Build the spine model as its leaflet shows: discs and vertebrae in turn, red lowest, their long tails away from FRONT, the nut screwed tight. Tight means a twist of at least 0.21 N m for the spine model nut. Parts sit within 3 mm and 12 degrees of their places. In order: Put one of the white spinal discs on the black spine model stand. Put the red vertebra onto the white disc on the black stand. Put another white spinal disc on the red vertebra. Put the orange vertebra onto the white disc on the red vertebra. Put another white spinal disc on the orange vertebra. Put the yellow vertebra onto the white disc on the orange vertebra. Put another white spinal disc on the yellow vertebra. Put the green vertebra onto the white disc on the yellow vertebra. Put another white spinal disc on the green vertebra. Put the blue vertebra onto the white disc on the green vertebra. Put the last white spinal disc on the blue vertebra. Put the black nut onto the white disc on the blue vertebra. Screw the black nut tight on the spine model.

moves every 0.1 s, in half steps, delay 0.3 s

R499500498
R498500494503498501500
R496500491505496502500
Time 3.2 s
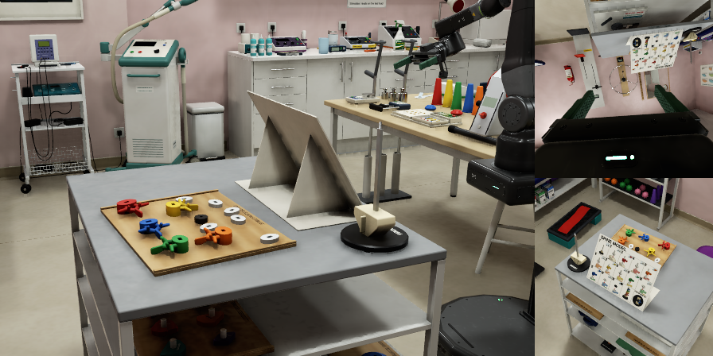C517 R620560788421527445555491417110e699484755

R494500483511490502500
R489502476517484504500
R487502471522480507500
R485502467525476510500
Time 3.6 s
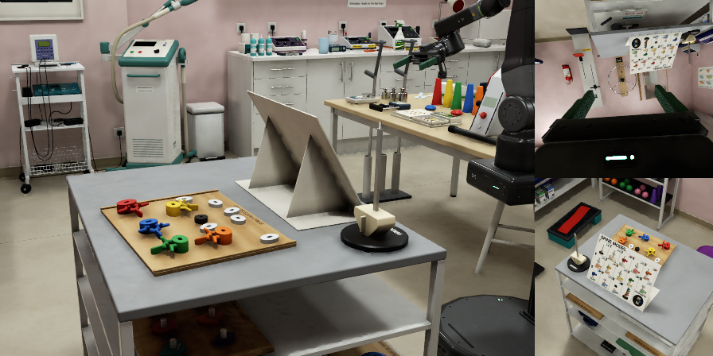C517 R620560787423529443558496419110e699484754

R487502464525476510500
R487502464523476511500
R487500464524476512500
R487500466524474512500
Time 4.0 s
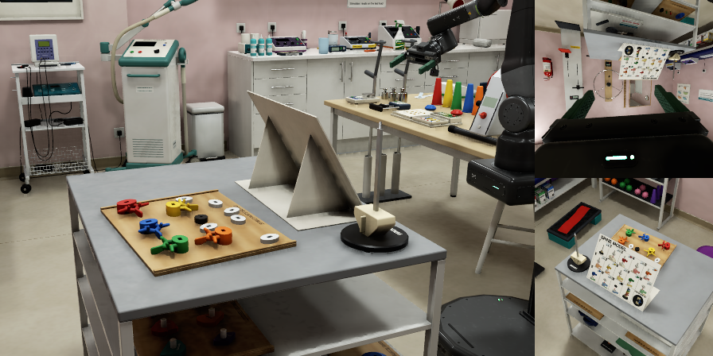C517 R616560780431535436571513431110e698484753

R487500466523474511500
R487502466521476511500
R489502466522476513500
R492500467522474513500
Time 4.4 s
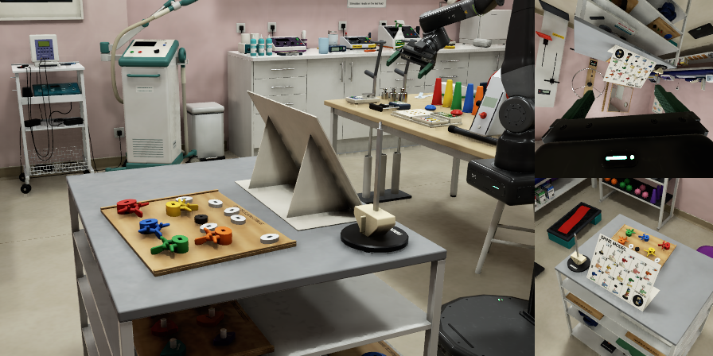C517 R613561773441541431581531450110e697484752

R492498467520474514500
R492500467520474514500
R492500467520474514500
R492500467519474516500
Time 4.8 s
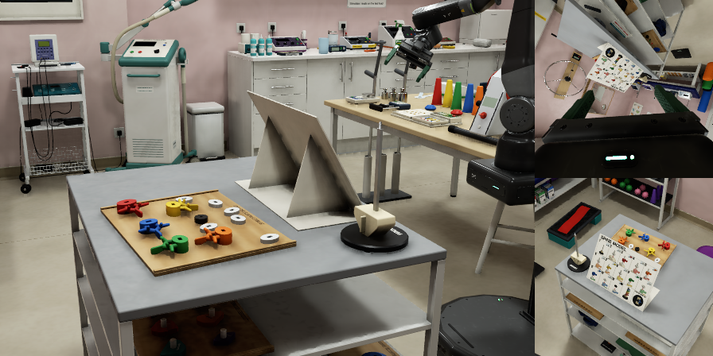C517 R611561765450547427584546472110e696484750

R492498467519474516500
R493498469518472515500
R493498469518472515500
R493498469516474515500
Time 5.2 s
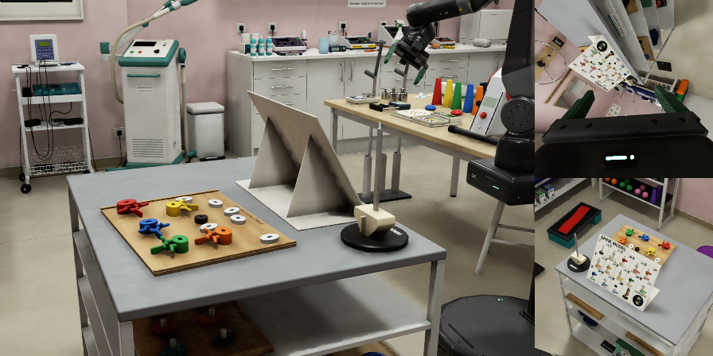C517 R609561758459553426581559497110e696484749

R494498468517474517500
R496498467517472517500
R496496467515472516500
R494496468515472516500
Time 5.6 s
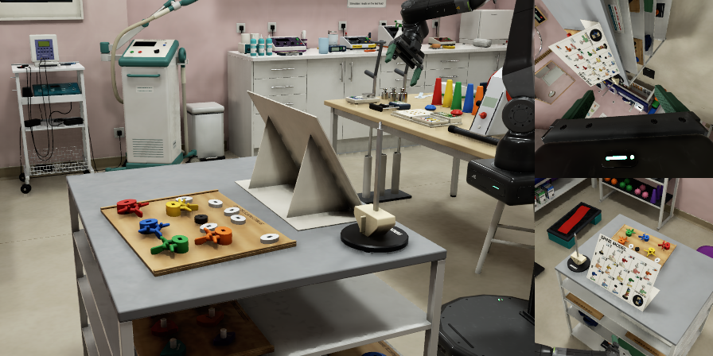C517 R607561752468559426571567522110e695484748

R494496468515472518500
R497496469515472518500
R497496469513472517500
R497496469513472517500
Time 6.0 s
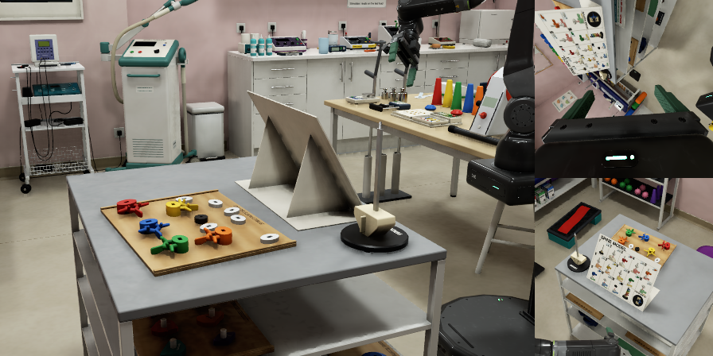C517 R606560744477564427555571544110e695483746

R496496467513472517500
R499494468513472518500
R499494468513472518500
R499494468513470517500
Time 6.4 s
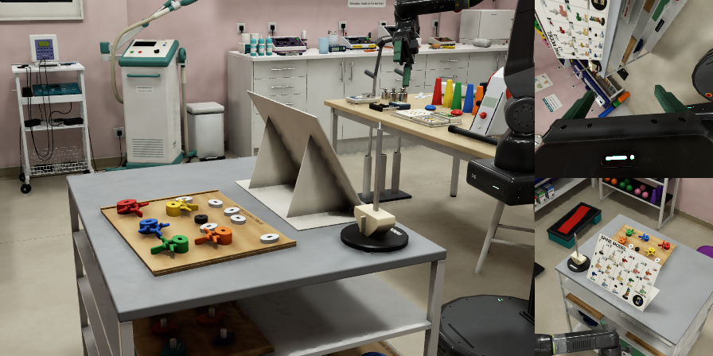C517 R605559738484569429534571561110e695483745

R497494469511470517500
R499494468511472517500
R501492468511472517500
R501490468511470517500
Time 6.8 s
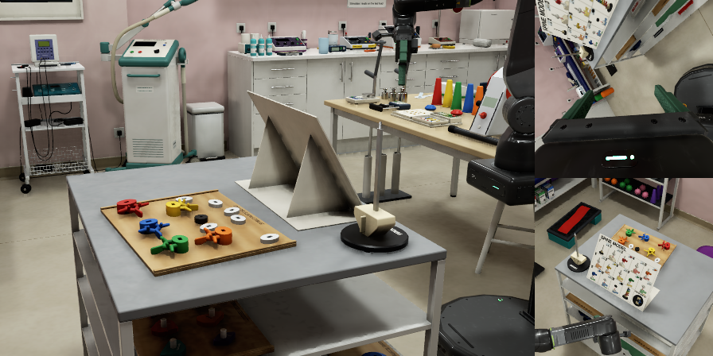C517 R605558731490574433509568573110e695483744

R499492468509470518500
R501492468509470518500
R501492468509470518500
R501492468508470516500
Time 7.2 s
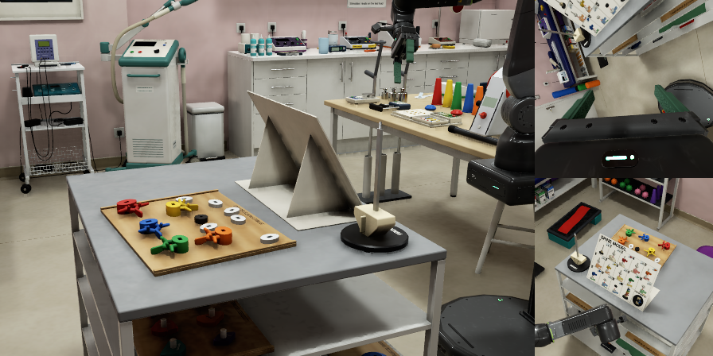C517 R604557724494578437482561577110e696483743

R501492468508470516500
R503490469509470518500
R503490469509470518500
R503490467508470516500
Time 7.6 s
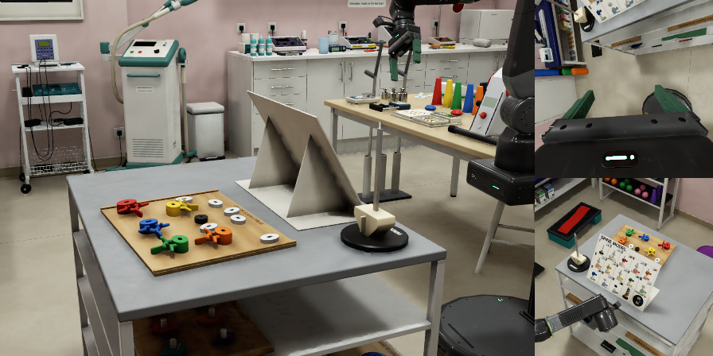C517 R604555717498581442457552574110e696483741

R503490467506470517500
R504488466506470517500
R505488468506470517500
R505488468506468517500
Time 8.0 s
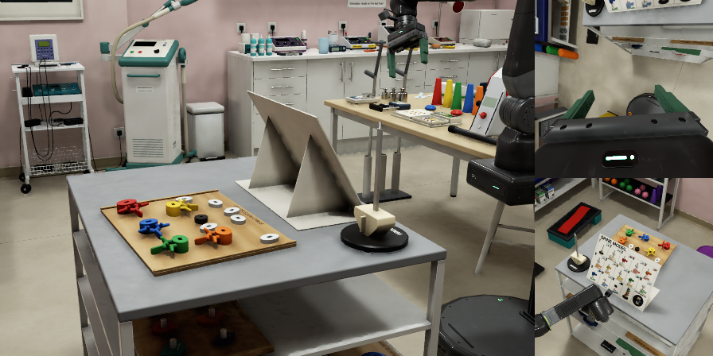C517 R605553709500585447434540564110e696483740

R504488466506468517500
R506488466506470517500
R507488467506470517500
R507486467506470517500
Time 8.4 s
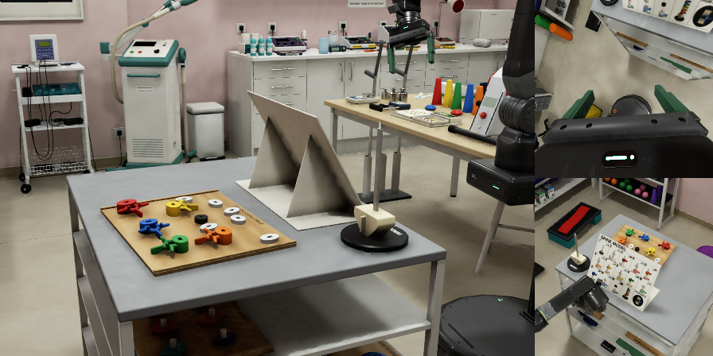C517 R606550702501587451416527547110e697483739

R509486467506468517500
R509486467504468518500
R509486467504470516500
R508486469506474515500
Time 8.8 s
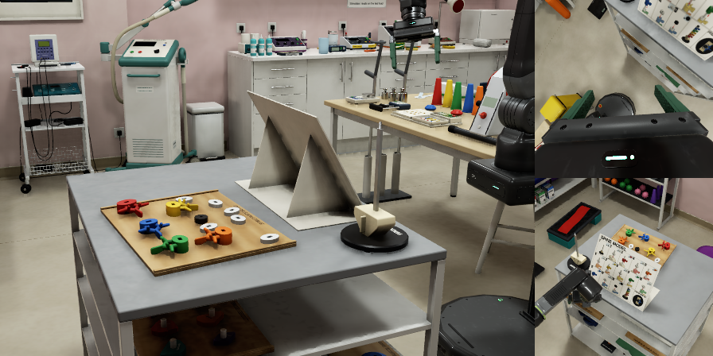C517 R607548694500590456405513527110e698483739

R506490476504480511500
R505494485501486508500
R504496494500492504500
hold
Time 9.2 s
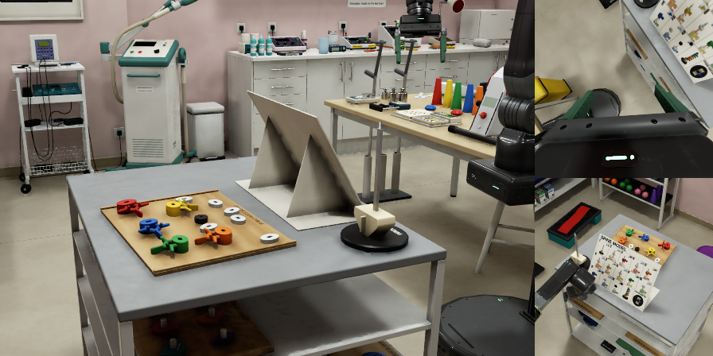C517 R609545688499591459400502507110e698483738

hold
hold
hold
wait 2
B500501499
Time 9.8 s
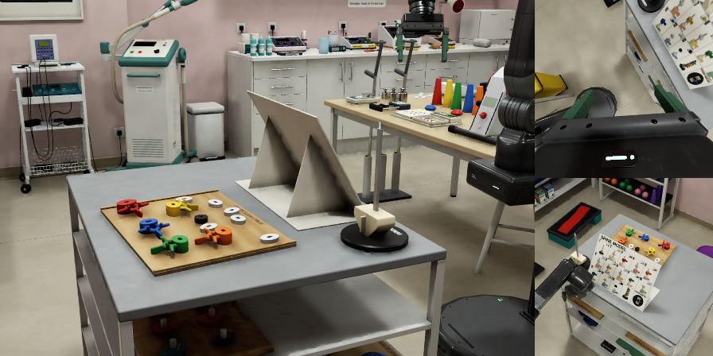C517 R609545687499591459400500504110e699483738

B499503498
B499506496
B499510493
B498514491
B497517489
B496520486
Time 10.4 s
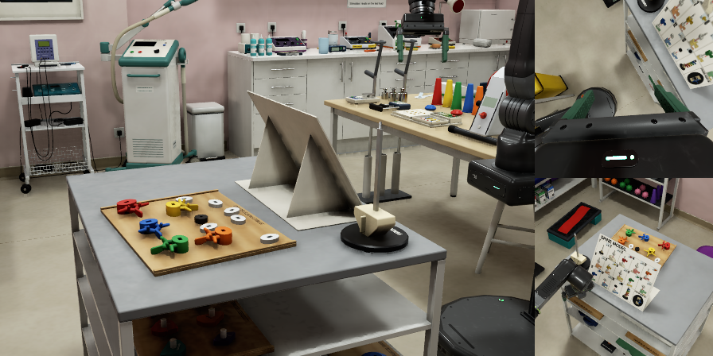C517 R609544687498591459400500505110e699483736

B496523483
B496527482
B496530480
B495533477
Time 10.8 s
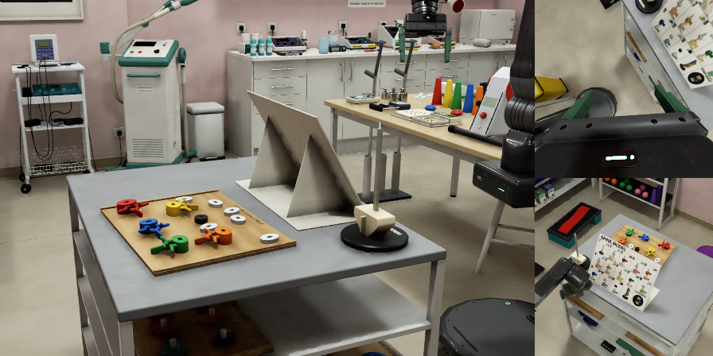C517 R610545683497591459400500509110e703483729

B494536475
B494539473
B494542471
B493545470
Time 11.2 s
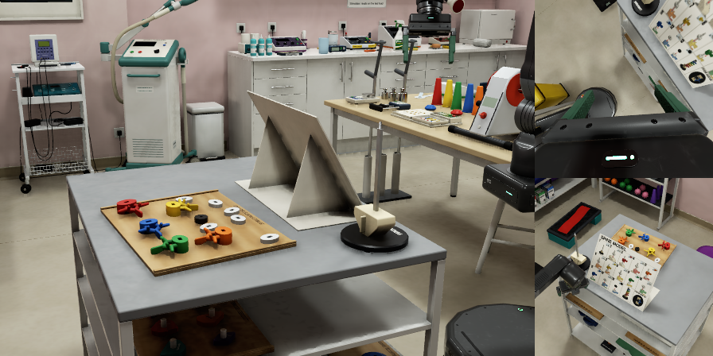C517 R611545678494591460401500515110e707483716

B493547468
B493550466
B493553464
B492555462
